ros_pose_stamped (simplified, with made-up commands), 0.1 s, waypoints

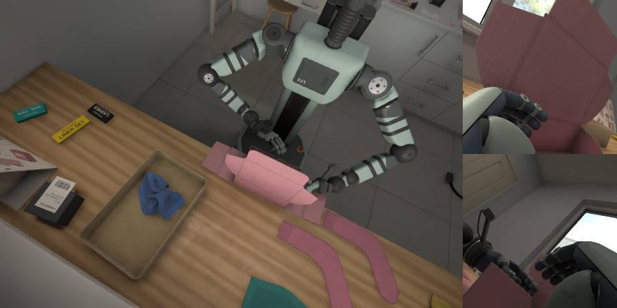R 378 14 812, 47 74 -48, 26 40 88, 60, tips 13 3 105, 18 76 106, 3 75 105, -10 77 102. L 478 100 825, -2 -99 -10, -96 4 -29, 43, tips 15 -12 104, 18 -67 105, 4 -67 105, -11 -67 102. Base. Camera 915 -48 1664, -44 -11 -89, -45 88 11
right_pose: {position: {x: 0.3780, y: 0.0139, z: 0.8120}, orientation: {x: 0.244, y: 0.824, z: 0.493, w: 0.140}}
right_gripper: {position: 0.0604}
right_thumb: {thumb_x: 0.0125, thumb_y: 0.0028, thumb_z: 0.1048}
right_index: {index_x: 0.0176, index_y: 0.0761, index_z: 0.1056}
right_middle: {middle_x: 0.0030, middle_y: 0.0755, middle_z: 0.1054}
right_ring: {ring_x: -0.0100, ring_y: 0.0766, ring_z: 0.1024}
left_pose: {position: {x: 0.4778, y: 0.1004, z: 0.8247}, orientation: {x: 0.438, y: -0.599, z: 0.535, w: 0.404}}
left_gripper: {position: 0.0429}
left_thumb: {thumb_x: 0.0152, thumb_y: -0.0118, thumb_z: 0.1041}
left_index: {index_x: 0.0177, index_y: -0.0673, index_z: 0.1052}
left_middle: {middle_x: 0.0035, middle_y: -0.0674, middle_z: 0.1053}
left_ring: {ring_x: -0.0106, ring_y: -0.0665, ring_z: 0.1017}
base: {forward: 0.0000, left: 0.0000, turn_left: 0.000}

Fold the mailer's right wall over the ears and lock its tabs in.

right_pose: {position: {x: 0.3698, y: -0.0578, z: 0.7920}, orientation: {x: 0.236, y: 0.821, z: 0.501, w: 0.135}}
right_gripper: {position: 0.0528}
right_thumb: {thumb_x: 0.0125, thumb_y: 0.0099, thumb_z: 0.1048}
right_index: {index_x: 0.0176, index_y: 0.0716, index_z: 0.1057}
right_middle: {middle_x: 0.0030, middle_y: 0.0725, middle_z: 0.1049}
right_ring: {ring_x: -0.0100, ring_y: 0.0750, ring_z: 0.1024}
left_pose: {position: {x: 0.4768, y: 0.1004, z: 0.8142}, orientation: {x: 0.442, y: -0.595, z: 0.531, w: 0.411}}
left_gripper: {position: 0.0481}
left_thumb: {thumb_x: 0.0042, thumb_y: -0.0068, thumb_z: 0.1031}
left_index: {index_x: 0.0177, index_y: -0.0672, index_z: 0.1053}
left_middle: {middle_x: 0.0035, middle_y: -0.0676, middle_z: 0.1053}
left_ring: {ring_x: -0.0117, ring_y: -0.0671, ring_z: 0.1022}
base: {forward: 0.0001, left: -0.0001, turn_left: 0.000}
